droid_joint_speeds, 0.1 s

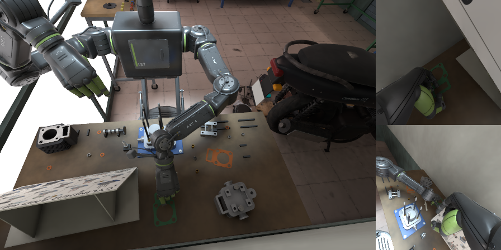R joints 101 38 -49 97 98 -96 36, 429 -103 1140, -14 21 -97, 82 57 0, 11, tips 15 28 124, 16 64 126, 6 43 74, -10 40 66, -21 39 59. L joints 88 15 -98 73 52 -65 76, 640 33 808, 6 -4 -100, -99 -10 -5, 7, tips 17 -31 106, 18 -63 108, 6 -43 74, -10 -40 66, -22 -39 60. Torso joints 296. Base. Camera 797 87 1498, -55 8 -83, 9 100 3

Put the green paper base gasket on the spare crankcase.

[0.00, 0.00, 0.00, 0.00, 0.00, 0.00, 0.00, 0.89, 0.000, 0.000, 0.000, 0.000, 0.000, 0.000, 0.000, 0.000, 0.000, 0.000, 0.000, 0.000, 0.000, 0.000, 0.000, -0.03, -0.01, -0.01, -0.01, -0.03, 0.01, 0.02, 0.93, 0.000, 0.000, 0.000, 0.000, 0.000, 0.000, 0.000, 0.000, 0.000, 0.000, 0.000, 0.000, 0.000, 0.000, 0.000, 0.000, 0.000, 0.000, 0.00]
